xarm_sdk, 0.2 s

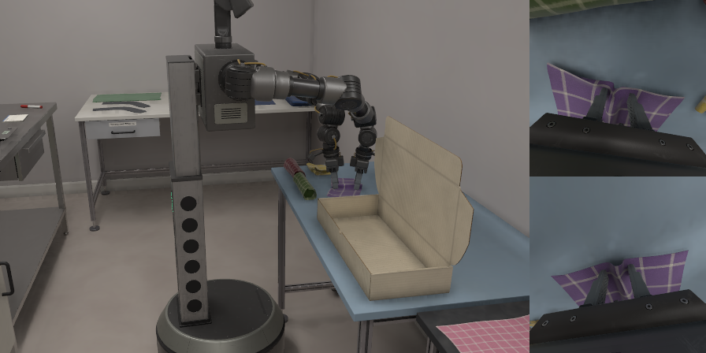R 563 -101 15, -14 6 -99, -37 -93 0, 36. L 483 -72 15, 16 -6 -98, 36 93 0, 36. Base. Camera -221 -1989 776, 20 92 -34, 98 -21 -1
right.set_servo_cartesian([562.8, -100.9, 15.1, 180.0, 8.7, -21.7])
right.set_gripper_position(277)
left.set_servo_cartesian([482.8, -71.6, 15.0, -179.9, 10.0, 158.6])
left.set_gripper_position(275)
base.move(0.0, 0.0, 0.0)

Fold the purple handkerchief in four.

right.set_servo_cartesian([563.6, -100.2, 12.9, 180.0, 8.8, -21.7])
right.set_gripper_position(246)
left.set_servo_cartesian([483.3, -69.5, 13.9, -180.0, 9.9, 158.6])
left.set_gripper_position(244)
base.move(0.2, 0.0, 0.0)
